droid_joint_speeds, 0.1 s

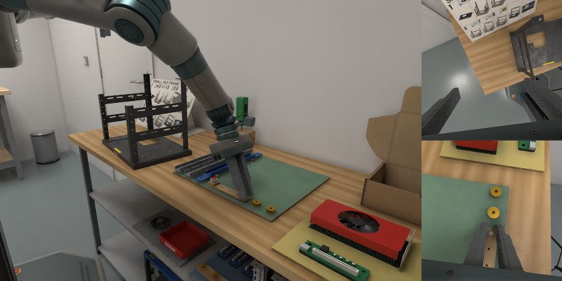R joints 77 47 -123 73 -115 57 -59, 636 -558 832, 10 -41 -91, -97 -24 0, 19. L joints 108 68 -81 116 -72 110 -128, 472 399 1307, 0 0 -100, 0 -100 0, 128. Torso joints 866. Base. Camera 204 -1102 1219, 48 82 -31, 86 -50 0

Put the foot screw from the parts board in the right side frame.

[0.00, 0.00, 0.00, 0.00, 0.00, 0.00, 0.00, 0.98, 0.00, 0.00, 0.00, 0.00, 0.00, 0.00, 0.00, 0.00, 0.000, 0.000, 0.000, 0.00]
